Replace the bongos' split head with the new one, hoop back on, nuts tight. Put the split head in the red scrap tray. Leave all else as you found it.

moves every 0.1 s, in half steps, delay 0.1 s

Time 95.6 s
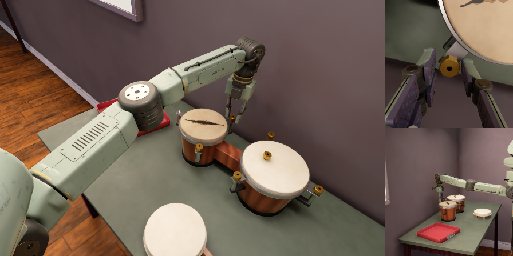C542 R548631412500600500418500557030e477586359

R501502498498512499500
R500500500500448500500
R501500498500402500500
R501500498500382500500e497496501
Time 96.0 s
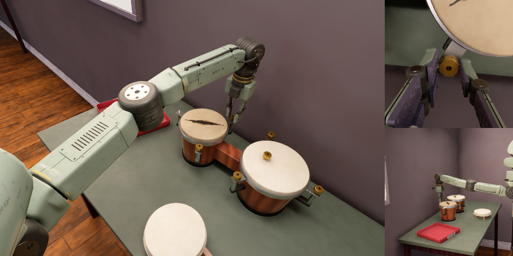C542 R548631412500600500415500552024e477586359

R501500498500378500494
R501500498500376500500
R501500498500376500500
R501500498500378500500
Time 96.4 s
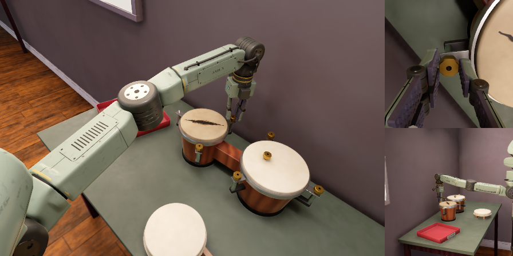C542 R548631412500600500406500467024e476586360

R503500499500376500500e499498497
R503500499500376500500
R503500499500378500500
R503500499500376500500e498498499
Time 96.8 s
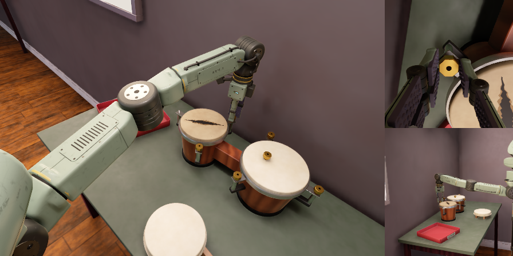C542 R548631412500600500467500406024e476586360

R503500499500378500500
R503500499500376500500
R503500499500384500500
R503500499500424500500
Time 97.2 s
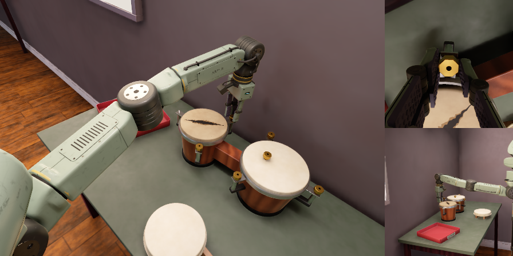C542 R548631412500600500551500414024e476586360

R503500499500470500500
hold
hold
R500500500500500500500
hold
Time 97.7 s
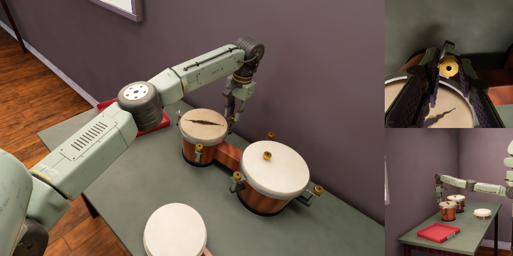C542 R548631412500600500570500428024e476587360

hold
hold
R503500499500508500510
R503500499500520500506
R500500500500560500500
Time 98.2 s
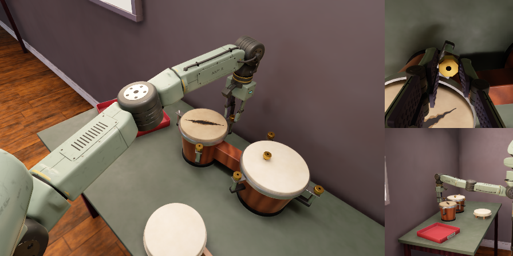C542 R548631412500600500567500426027e476587360

R499500502500598500500
R499500502500618500500
R501500498500622500500
R498500499500624500500e497494501
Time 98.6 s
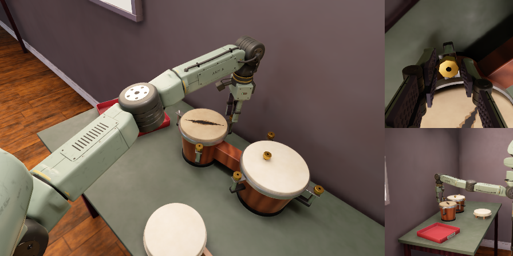C542 R548631412500600500504500400030e477587359

R497500501500624500500
R499500502500624500500
R503500499500626500500
R500500500501624498500
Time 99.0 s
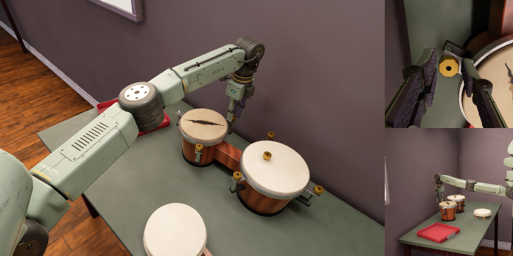C542 R548631412500600500425500434030e477587359

R498500499501622498500e494496506
R499500502500626500500
R502498501500624500500
R500500500500622500500
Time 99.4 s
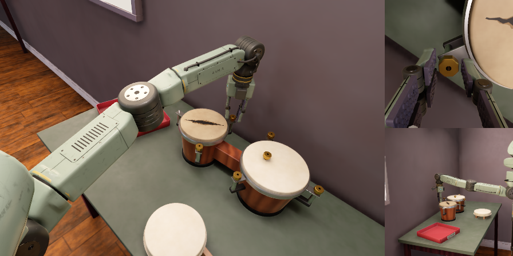C542 R548631412500600500402500518030e477587359

R497502501500612500490e495498504
R500502500500566500500
R500500500500512500500
R500500500500448500500
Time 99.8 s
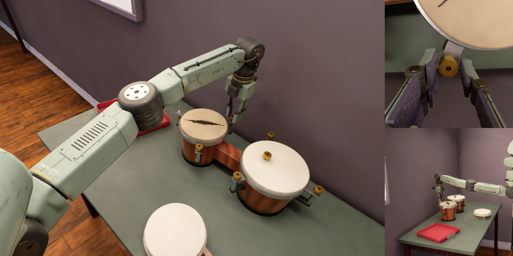C542 R548631412500600500430500572024e476587360

R500500500500402500500
R500500500500380500500
R500500500500378500494e497498501
R500500500500374500500
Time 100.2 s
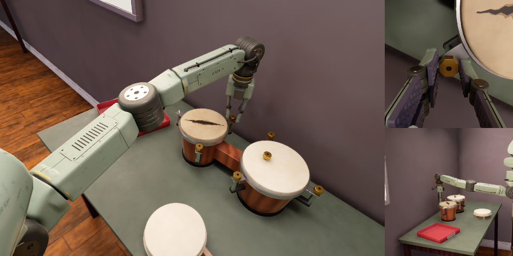C542 R548631412500600500401500511024e477587360

R500500500500378500500
R500500500500376500500
R500500500500376500500e502496501
R500500500500376500500
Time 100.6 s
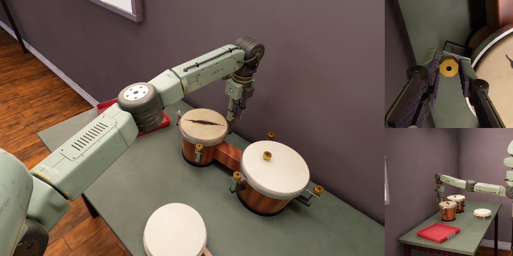C542 R548631412500600500428500430024e476588360

R500500500500374500500
R500500500499376502500
R500500500499374502500e503496495
R500500500500376500500
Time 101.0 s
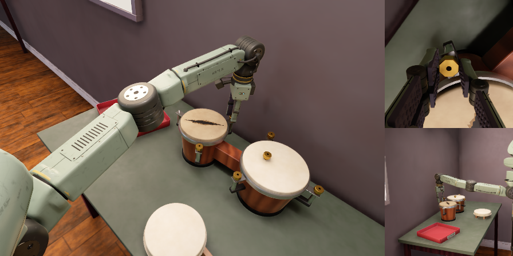C542 R548631412500600500510500400024e476587360

R500500500500384500500
R500500500500424500500
hold
R500500500500494500500
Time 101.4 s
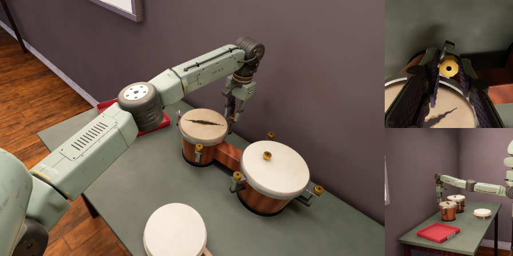C542 R548631412500600500569500427024e476587360

hold
hold
R500500500500506500510
R500500500500520500506
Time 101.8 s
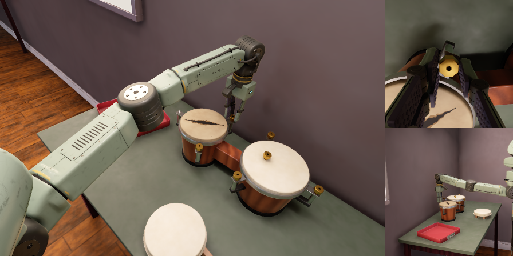C542 R548631412500600500569500428024e476587360

R500500500500558500500
R500500500500598500500
R500500500500618500500e501494498
R500500500500626500500
